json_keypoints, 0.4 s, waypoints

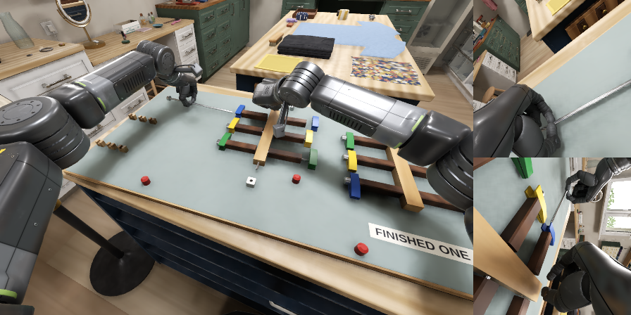R 719 -12 55, 66 -25 -70, 36 93 0, 4, tips 15 33 124, 16 60 126, 6 44 74, -10 40 66, -21 39 60. L 755 270 24, 1 3 -100, -99 14 -1, 0, tips 17 -39 105, 19 -52 108, 6 -45 63, -10 -43 56, -22 -42 51. Base. Camera 159 13 392, 69 11 -72, 14 -99 -2
{"right": {"points": [639.5, 18.3, 139.9, 714.8, -23.0, 55.3, 723.2, -1.0, 55.3], "thumb": [15.1, 33.3, 124.4], "index": [15.8, 60.2, 125.5], "middle": [6.3, 43.5, 74.1], "ring": [-9.7, 40.4, 66.0], "little": [-21.1, 39.4, 59.5]}, "left": {"points": [753.9, 266.6, 143.9, 745.3, 271.8, 23.9, 765.1, 269.1, 24.0], "thumb": [17.2, -38.9, 105.2], "index": [19.2, -51.6, 107.6], "middle": [6.5, -45.3, 63.0], "ring": [-10.0, -42.5, 56.1], "little": [-21.9, -41.9, 50.5]}, "base": [0.0, 0.0, 0.000]}

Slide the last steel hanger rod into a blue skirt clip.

{"right": {"points": [639.6, 18.3, 139.7, 714.9, -22.9, 55.1, 723.3, -1.2, 55.1], "thumb": [15.2, 33.7, 124.5], "index": [15.9, 59.9, 125.6], "middle": [6.4, 43.5, 74.6], "ring": [-9.8, 40.4, 66.6], "little": [-20.9, 39.4, 60.2]}, "left": {"points": [754.8, 268.6, 139.0, 744.4, 269.0, 19.1, 764.3, 266.9, 19.0], "thumb": [22.1, -62.9, 88.2], "index": [25.4, -28.3, 86.2], "middle": [6.5, -45.4, 63.1], "ring": [-10.1, -43.1, 56.1], "little": [-21.5, -41.9, 50.5]}, "base": [0.1, -0.1, 0.000]}
